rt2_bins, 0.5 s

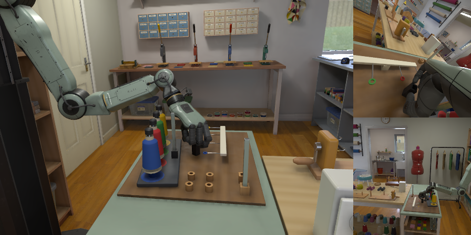R 651 96 901, 4 -3 -100, 82 -58 5, 18, tips 22 30 128, 23 83 130, 8 53 89, -14 49 80. Camera 846 -699 1282, -30 90 -31, 95 30 -4

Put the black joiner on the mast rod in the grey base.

0 128 128 127 128 128 128 231 128 132 128 128 124 128 128 128 128 128 128 128
